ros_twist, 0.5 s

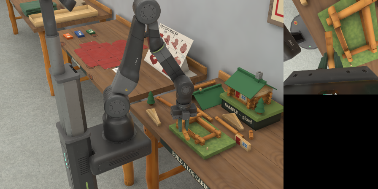R 317 -162 95, 0 0 -100, 95 -31 0, 19. Base. Camera -432 -1228 1036, 39 77 -50, 88 -47 -4

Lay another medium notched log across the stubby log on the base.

twist: {linear: {x: 0.161, y: -0.076, z: -0.006}, angular: {x: 0.01, y: -0.01, z: -1.80}}
gripper: {position: 0.000}
cmd_vel: {linear: {x: 0.000, y: 0.000}, angular: {z: 0.000}}
